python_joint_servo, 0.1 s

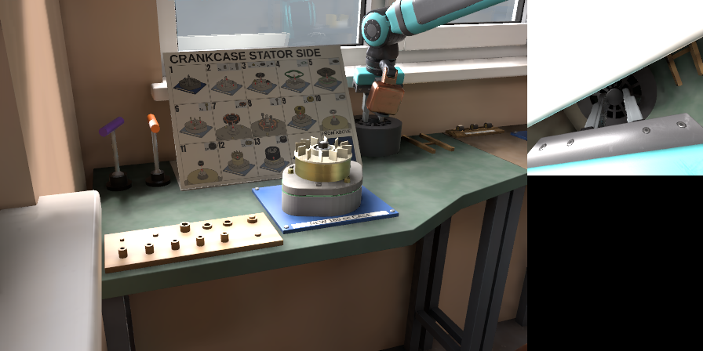R joints 47 7 103 -8 60 -144, 512 -522 93, 3 -20 -98, -98 -18 1, 28. Base. Camera 611 691 396, 14 -92 -36, -99 -14 -1
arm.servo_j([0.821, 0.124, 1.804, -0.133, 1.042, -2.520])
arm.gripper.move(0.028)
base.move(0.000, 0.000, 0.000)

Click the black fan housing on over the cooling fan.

arm.servo_j([0.808, 0.059, 1.812, -0.132, 1.099, -2.515])
arm.gripper.move(0.000)
